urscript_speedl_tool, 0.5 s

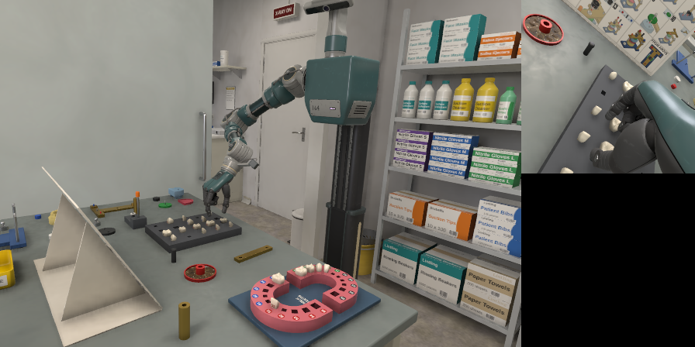R -134 368 1078, 0 100 -1, -75 -1 -66, 27, tips 15 18 125, 15 76 126, 7 44 74, -10 40 66, -22 39 59. Base. Camera 459, 1 21 98, 100 -4 0

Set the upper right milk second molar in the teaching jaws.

speedl(in_tool([-0.067, -0.002, 0.030, 0.00, 0.01, 0.04]), a=5)
rq_move(184)
set_thumb([0.000, 0.000, 0.000])
set_index([0.000, 0.000, 0.000])
set_middle([0.000, 0.000, 0.000])
set_ring([0.000, 0.000, 0.000])
set_little([0.000, 0.000, 0.000])
set_base([0.000, 0.000, 0.000])
